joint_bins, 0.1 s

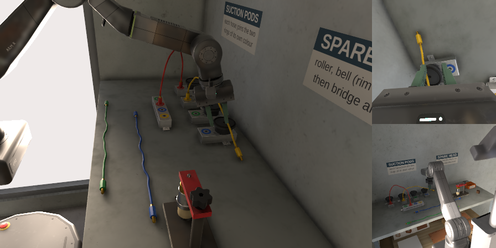R joints 7 59 45 1 59 -83, 793 -145 97, 28 -1 -96, -93 25 -28, 35. Torso joints 464. Base. Camera 497 -794 483, 24 83 -50, 97 -25 6

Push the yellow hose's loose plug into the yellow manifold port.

129 136 117 117 131 123 81 128 128 128 128
